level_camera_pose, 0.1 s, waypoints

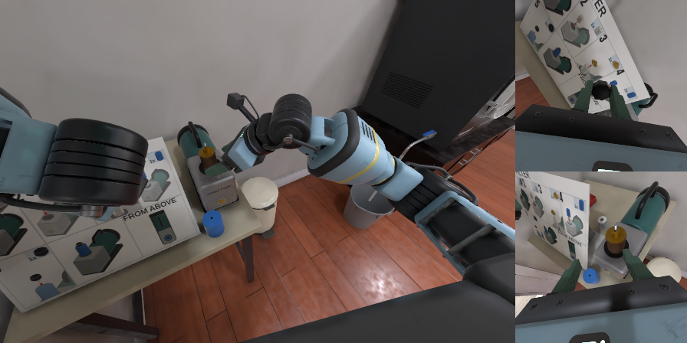R -93 308 336, -72 65 25, 32 0 95, 76. L -267 265 226, -57 67 47, 28 -38 88, 30. Base. Head -12 46. Camera 1305, 0 72 69, 100 0 0
R477577334428565525532500595076 L433566306443567547528462588030 B500500500 E500500

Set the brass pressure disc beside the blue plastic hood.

R477570342426563525532500595076 L433566306443567548528461588021 E500499
